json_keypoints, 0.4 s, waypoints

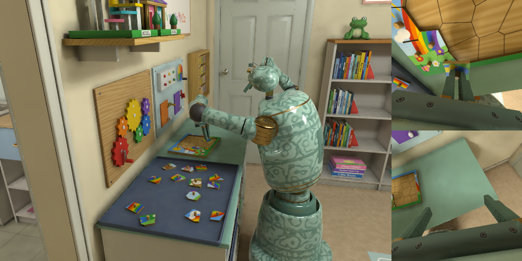R 391 -397 297, 56 0 -83, 0 -100 0, 110. L 506 22 80, -28 15 -95, -44 -90 -1, 9. Base. Camera -98 1433 686, 41 -85 -34, -90 -43 -1
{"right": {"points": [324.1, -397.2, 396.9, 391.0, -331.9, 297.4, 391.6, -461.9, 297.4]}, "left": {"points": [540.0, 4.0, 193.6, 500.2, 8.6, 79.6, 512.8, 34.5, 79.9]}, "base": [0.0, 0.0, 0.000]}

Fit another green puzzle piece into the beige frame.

{"right": {"points": [324.2, -396.7, 397.4, 391.0, -331.8, 297.6, 391.1, -461.8, 297.9]}, "left": {"points": [559.2, -87.7, 190.3, 521.9, -86.9, 75.8, 527.4, -67.4, 76.0]}, "base": [0.3, -0.1, -0.001]}
